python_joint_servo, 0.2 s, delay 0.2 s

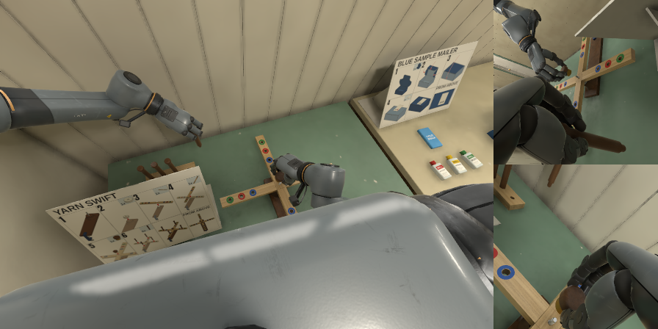R joints -25 64 -41 133 -12 -40 57, 331 -194 162, 4 2 -100, 95 32 4, 26, tips 17 27 123, 26 69 125, 6 69 125, -14 63 121. L joints 83 50 -118 77 -13 52 31, 531 71 238, 21 -30 -93, 72 69 -5, 8, tips 16 -36 122, 25 -59 124, 6 -62 124, -13 -56 121. Torso joints 857. Base. Head -14 64. Camera 110 -16 790, 42 -11 -90, -25 -97 0
right.servo_j([-0.440, 1.117, -0.718, 2.327, -0.204, -0.696, 0.988])
right.gripper.move(0.026)
right.move_thumb(0.017, 0.027, 0.123)
right.move_index(0.026, 0.069, 0.125)
right.move_middle(0.006, 0.069, 0.125)
right.move_ring(-0.014, 0.063, 0.121)
left.servo_j([1.442, 0.869, -2.064, 1.351, -0.222, 0.910, 0.540])
left.gripper.move(0.008)
left.move_thumb(0.016, -0.036, 0.122)
left.move_index(0.025, -0.059, 0.124)
left.move_middle(0.006, -0.062, 0.124)
left.move_ring(-0.013, -0.056, 0.121)
torso.move(0.857)
base.move(0.000, 0.000, 0.000)
head.move(-0.250, 1.120)

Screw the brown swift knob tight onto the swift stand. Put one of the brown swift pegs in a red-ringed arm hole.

right.servo_j([-0.425, 1.144, -0.727, 2.336, -0.158, -0.709, 0.974])
right.gripper.move(0.011)
right.move_thumb(0.021, 0.052, 0.114)
right.move_index(0.025, 0.053, 0.120)
right.move_middle(0.006, 0.060, 0.122)
left.gripper.move(0.000)
left.move_thumb(0.020, -0.056, 0.115)
left.move_index(0.024, -0.047, 0.119)
left.move_middle(0.006, -0.053, 0.120)
left.move_ring(-0.014, -0.056, 0.121)
